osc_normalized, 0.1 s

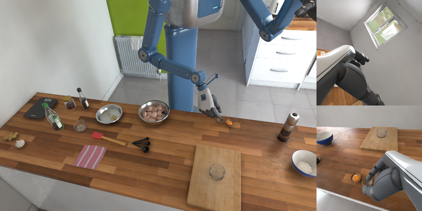R 540 -165 68, 34 49 -80, 69 -71 -14, 7, tips 21 46 176, 22 87 178, 9 62 105, -14 57 94, -31 56 84. L 788 27 698, 37 -91 -17, -89 -40 21, 136, tips 21 15 175, 30 -148 177, 6 -149 178, -18 -150 173, -40 -147 146. Camera 1198 -928 1064, -65 32 -68, 50 86 -7

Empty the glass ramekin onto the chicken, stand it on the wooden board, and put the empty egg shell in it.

[0.006, 0.016, -0.040, -0.007, -0.005, 0.002, 0.89, 0.000, 0.000, 0.000, 0.000, 0.000, 0.000, 0.000, 0.000, 0.000, 0.000, 0.000, 0.000, 0.000, 0.000, 0.000, 0.000, 0.000, 0.000, 0.000, 0.000, 0.000, -1.00, 0.000, 0.000, 0.000, 0.000, 0.000, 0.000, 0.000, 0.000, 0.000, 0.000, 0.000, 0.000, 0.000, 0.000, 0.000]
